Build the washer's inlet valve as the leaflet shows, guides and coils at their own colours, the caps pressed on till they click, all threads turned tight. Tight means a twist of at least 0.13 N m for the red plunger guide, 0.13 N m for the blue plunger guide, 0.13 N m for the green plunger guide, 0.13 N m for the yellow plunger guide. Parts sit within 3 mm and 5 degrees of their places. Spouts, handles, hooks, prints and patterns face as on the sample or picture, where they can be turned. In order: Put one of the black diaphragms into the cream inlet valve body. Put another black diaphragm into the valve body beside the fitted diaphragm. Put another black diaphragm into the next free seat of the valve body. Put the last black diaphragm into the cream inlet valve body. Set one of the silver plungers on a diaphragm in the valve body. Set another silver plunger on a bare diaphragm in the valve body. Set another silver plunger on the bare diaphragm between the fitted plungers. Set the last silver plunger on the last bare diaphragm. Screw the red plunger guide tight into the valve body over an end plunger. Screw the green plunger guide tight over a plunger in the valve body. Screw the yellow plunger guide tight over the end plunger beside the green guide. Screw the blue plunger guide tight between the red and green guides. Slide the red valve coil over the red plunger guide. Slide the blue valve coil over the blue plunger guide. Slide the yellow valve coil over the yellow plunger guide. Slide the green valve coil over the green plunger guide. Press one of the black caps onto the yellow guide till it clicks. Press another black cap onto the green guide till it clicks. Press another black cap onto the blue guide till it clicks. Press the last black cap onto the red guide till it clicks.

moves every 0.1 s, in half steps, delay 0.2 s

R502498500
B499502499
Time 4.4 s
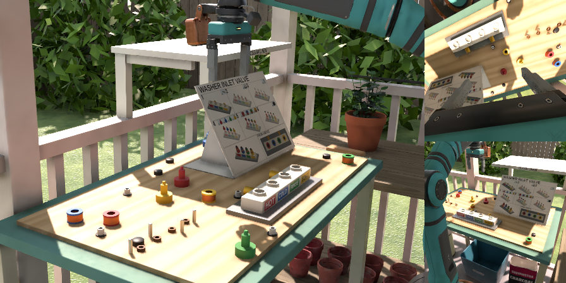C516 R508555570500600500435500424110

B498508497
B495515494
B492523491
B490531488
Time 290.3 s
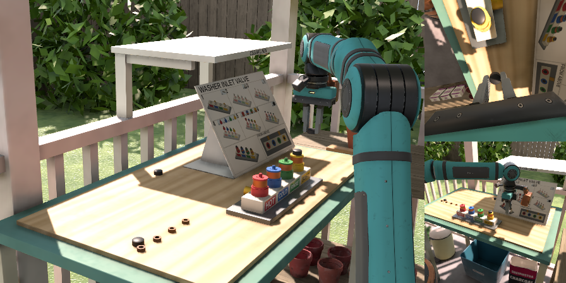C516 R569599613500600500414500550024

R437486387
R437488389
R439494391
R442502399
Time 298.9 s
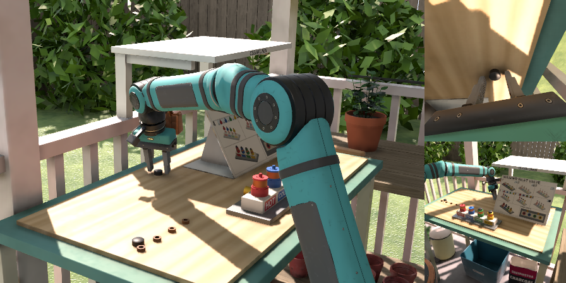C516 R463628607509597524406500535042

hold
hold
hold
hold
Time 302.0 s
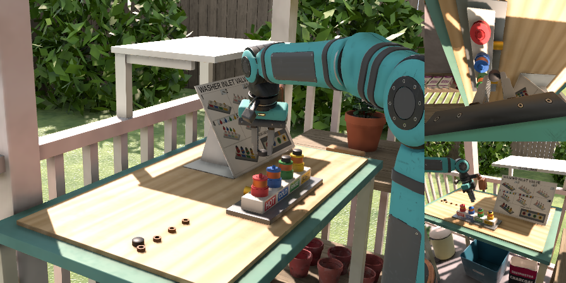C516 R532599562507597525404500528024

R504504496
hold
hold
hold
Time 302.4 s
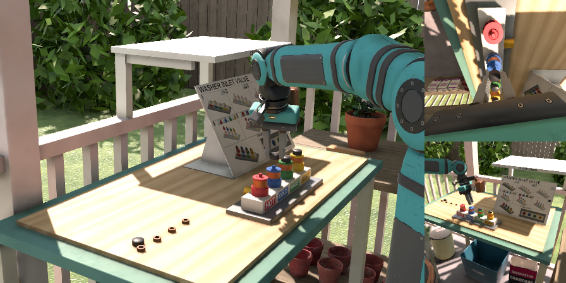C516 R538600560510596524406501535024

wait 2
R500512498
R500526500
R500530500
R500522498
R500516496
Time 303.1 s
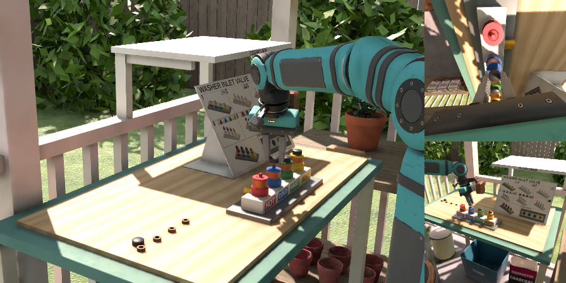C516 R537603560510596524406501535024

R500512498
R500506498
R500502498
hold
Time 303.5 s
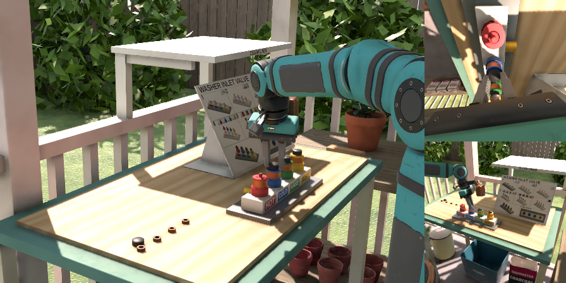C516 R537606560510596525406500535024

hold
R502512500
R502522500
R502532502
R502540502498500500500
R502540502
R502538502
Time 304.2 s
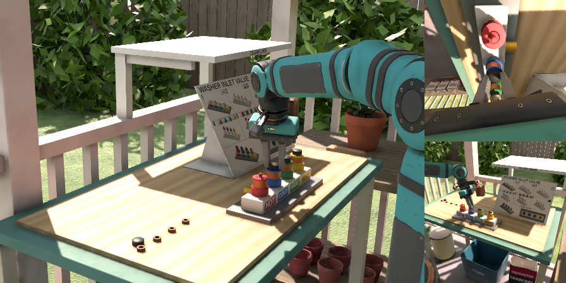C516 R538607560509596525406500535024

R502524500
R500510500
R500502498
R500494498
hold
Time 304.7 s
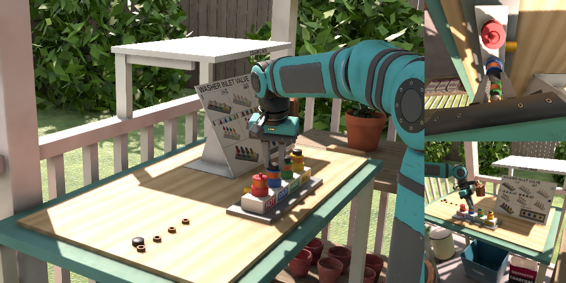C516 R538607560510596525406500535024

hold
hold
R500494496500500500512
hold
hold
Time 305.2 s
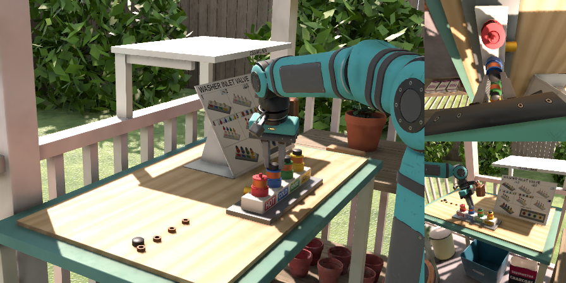C516 R538607560509597524406500535024

hold
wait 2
R498478498
R495460494
R474450476498498502500
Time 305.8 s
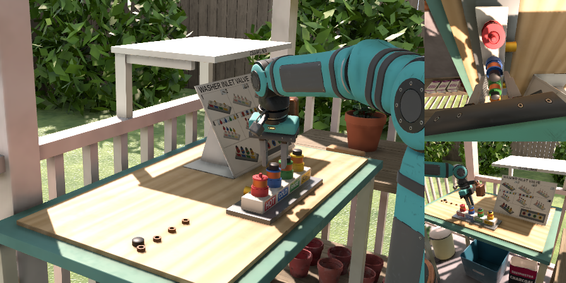C516 R537606560509597524406500535036

R449454456494498502506
R425470438492496503500
R412488427492494503500
R406500422492494503500
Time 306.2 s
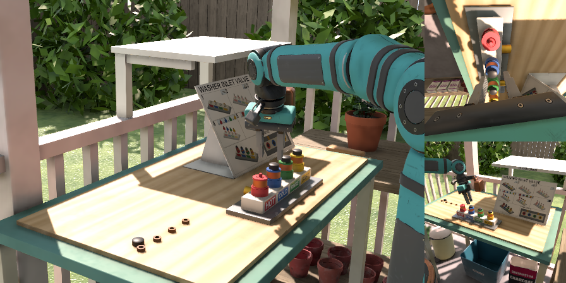C516 R533599556508597523406500534041

R404504420490494503500
R404506420490494503500
R404506420490492503500
R404508418490494503500
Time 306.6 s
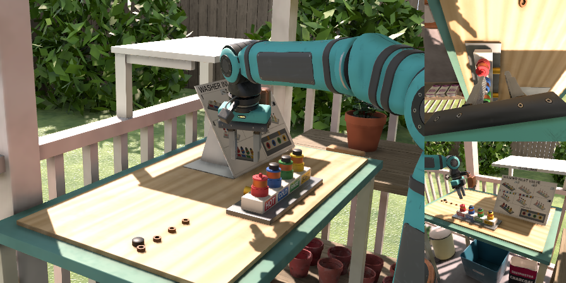C516 R516598543506598518405501531042

R404510420490494505500
R404514420490494505500
R404516420490494505500
R404520420490494503500
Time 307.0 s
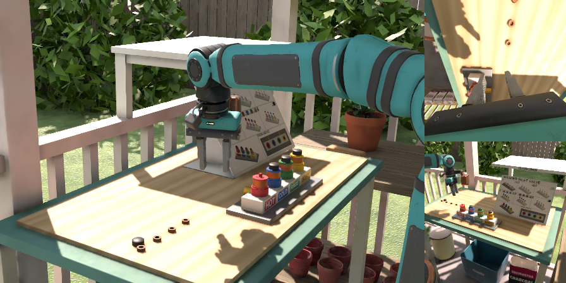C516 R498599528504599512404501527042

R406524420490494503500
R410532422490494503500
R412540425490494503500
R419550431490494503500
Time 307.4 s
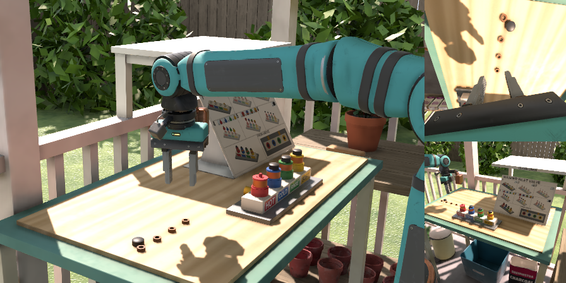C516 R478604512502600506402501522042

R429558440492494503500
R453558458
R476550478
R493530491498500502500
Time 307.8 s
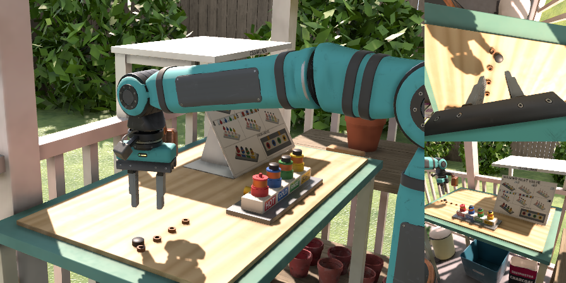C516 R463613500501600501402501518042

hold
hold
hold
hold
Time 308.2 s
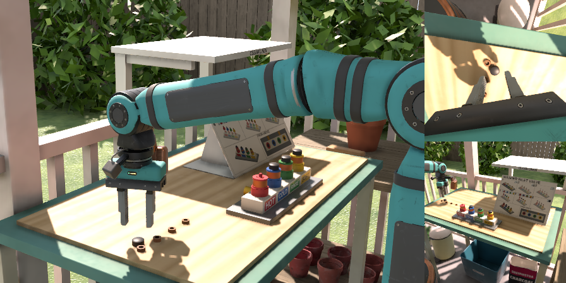C516 R461619498500600500402500518042

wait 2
R504510498
R504522498
R504536498
R502540500
R502536500
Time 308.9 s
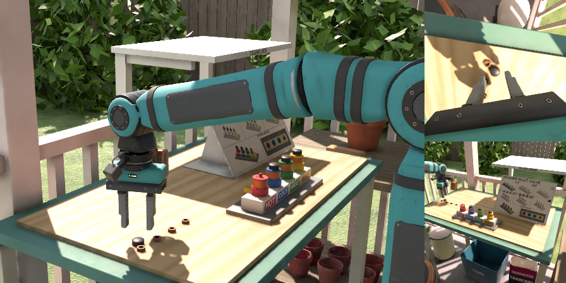C516 R461621498500600500402500518042

R502528498
R502514498
R502506498
hold
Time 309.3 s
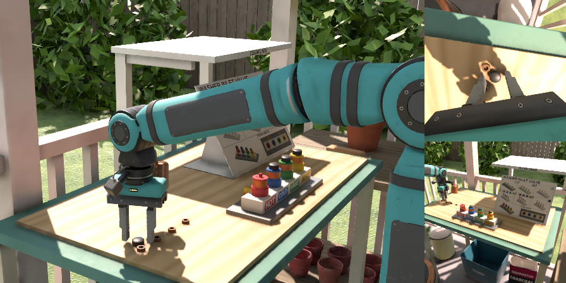C516 R461628498500600500402500518042

R502500500500500500478
R502498500
hold
hold
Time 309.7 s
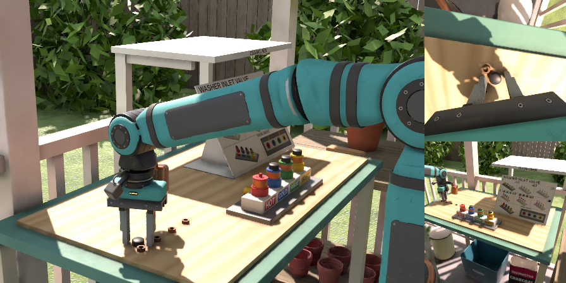C516 R461629498500600500402500518024

hold
R502498498500500500494
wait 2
R502478500
R506458502
R519430512
R536414523
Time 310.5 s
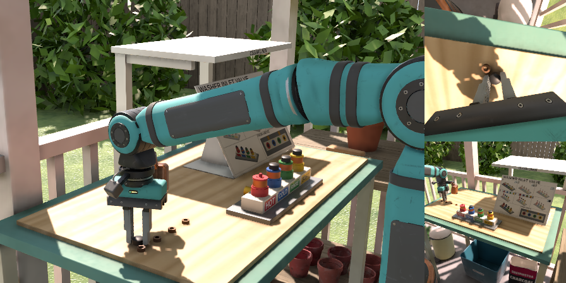C516 R462626498500600500402500518023

R555410537
R571416546
R582430555
R589440559
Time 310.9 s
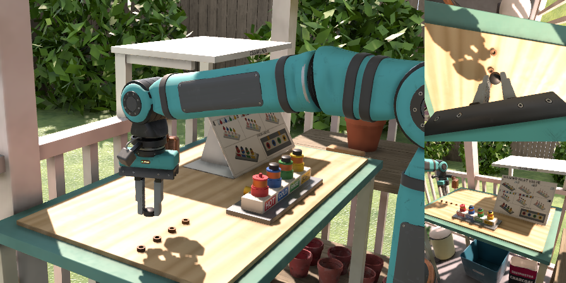C516 R469612503500600499402500518023

R593452562
R597462564
R599472566
R599478566
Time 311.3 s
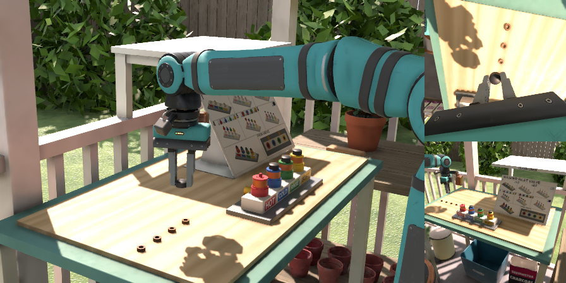C516 R487601516500600499402500518023

R599482566
R601484566
R601488568
R601492568
